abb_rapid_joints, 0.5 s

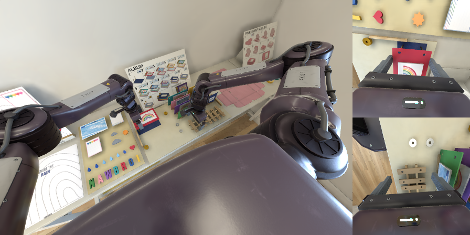R joints 93 70 -122 116 -62 -12 43, 366 -316 79, 1 0 -100, 100 -1 1, 110. L joints 84 -4 -111 54 -70 8 60, 540 -23 86, -1 0 -100, 100 0 -1, 99. Torso joints 803. Base. Head -31 58. Camera 116 -38 699, 45 -27 -85, -51 -86 0
T_ROB_R: MoveAbsJ [92.6,70.1,-122.5,115.5,-61.6,-12.0,42.8], vmax, fine, tool0;
T_ROB_R: g_MoveTo 109.8;
T_ROB_L: MoveAbsJ [84.4,-3.5,-111.3,53.9,-69.8,7.6,59.9], vmax, fine, tool0;
T_ROB_L: g_MoveTo 98.7;
Set_torso [803.1];
Set_base [0.0,0.0,0.0];
Set_head [-30.8,58.0];

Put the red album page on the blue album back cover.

T_ROB_R: MoveAbsJ [88.8,67.6,-123.1,112.0,-57.5,-12.9,41.4], vmax, fine, tool0;
T_ROB_L: MoveAbsJ [82.6,-4.5,-112.3,51.4,-68.3,7.4,58.7], vmax, fine, tool0;
T_ROB_L: g_MoveTo 88.0;
Set_base [-0.1,-0.2,0.0];
